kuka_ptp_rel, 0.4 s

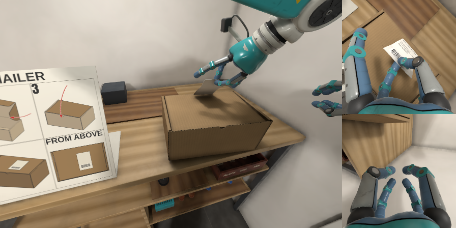R joints 24 37 -23 104 40 -47 50, 573 -205 997, 74 46 -49, 67 -41 62, 23, tips 0 -18 123, 18 0 123, 0 18 123, -18 0 124. L joints 90 -1 -87 42 -112 102 97, 543 56 1013, 20 58 -79, 73 45 51, 0, tips 0 6 121, 76 0 122, 0 -4 122, -75 0 122. Torso joints 543. Base. Head 24 36. Camera 156 36 1152, 74 33 -59, 41 -91 0

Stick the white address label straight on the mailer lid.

R: GRIP(23.1)
L: PTP_REL {A1 -2.77, A2 -0.75, A3 2.80, A4 -1.34, A5 3.70, A6 -1.08, A7 -2.40}
L: SET_thumb({thumb_x 0.0, thumb_y 1.1, thumb_z 1.3})
L: SET_middle({middle_x 0.0, middle_y 4.7, middle_z -4.1})
